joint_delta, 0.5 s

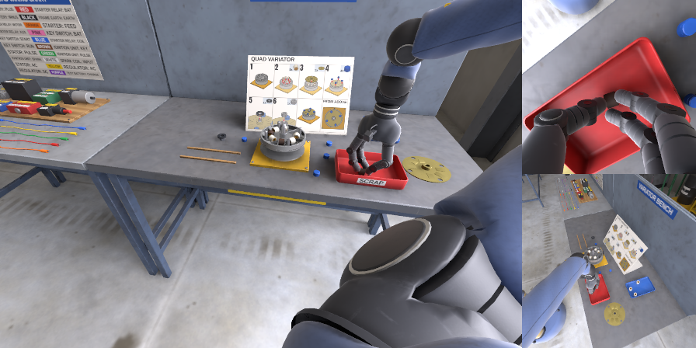R joints 30 131 -47 128 -60 21 109, 319 -707 36, 1 0 -100, 100 -2 1, 4, tips 0 -15 177, 15 17 178, -15 5 176. Torso joints 536. Base. Head -43 39. Camera 114 -66 484, 57 -53 -63, -68 -73 0

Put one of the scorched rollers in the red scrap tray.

R500500500500500500500510t500494500i500506500m500506501 B500500500
